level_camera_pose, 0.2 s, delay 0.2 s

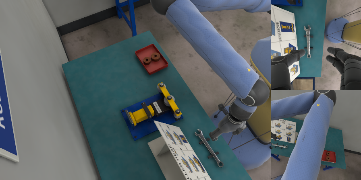R 319 1012 348, 2 100 0, 92 -2 38, 69, tips 0 -46 176, 15 46 176, -15 46 176. Base. Camera 1182, -7 86 51, 100 8 0
R580753337502600500592498538069t500500500i500500500m500500500 B500500500

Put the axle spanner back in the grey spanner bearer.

R581751337503600501592497538070t500499499i500499500
